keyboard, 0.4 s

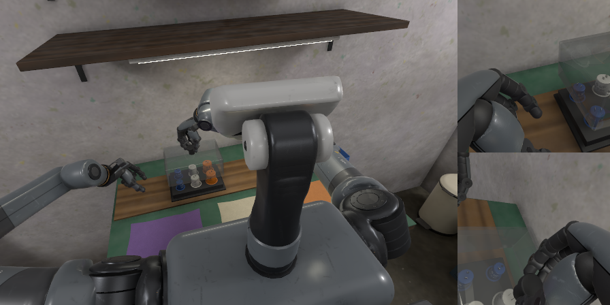R -161 516 721, -1 100 0, -84 -1 54, 23, tips 17 24 123, 25 64 125, 6 64 125, -14 59 121. L -325 579 600, 49 86 13, 32 -4 -95, 24, tips 16 -19 123, 26 -74 125, 6 -44 75, -13 -40 67. Base. Camera 715, -2 61 80, 100 4 0

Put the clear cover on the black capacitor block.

R> f24 x15 L> x1
